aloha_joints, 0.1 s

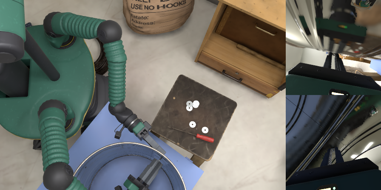R joints 77 52 22 94 62 90 -103, 465 -413 803, 65 76 0, -60 52 61, 15. L joints -23 58 45 100 3 -60 -130, 486 -371 802, 67 -75 -1, 2 3 -100, 13. Torso joints 356. Base. Camera 403 -496 2012, 2 29 -96, 100 -5 0
[-0.395, 1.005, 0.792, 1.753, 0.048, -1.046, -2.276, 0.12, 1.339, 0.906, 0.391, 1.635, 1.090, 1.569, -1.789, 0.14, 0.356, 0.000, 0.000, 0.000]

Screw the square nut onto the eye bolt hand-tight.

[-0.395, 1.005, 0.792, 1.753, 0.047, -1.044, -2.275, 0.00, 1.320, 0.898, 0.365, 1.637, 1.102, 1.580, -1.589, 0.00, 0.356, 0.000, 0.000, 0.000]
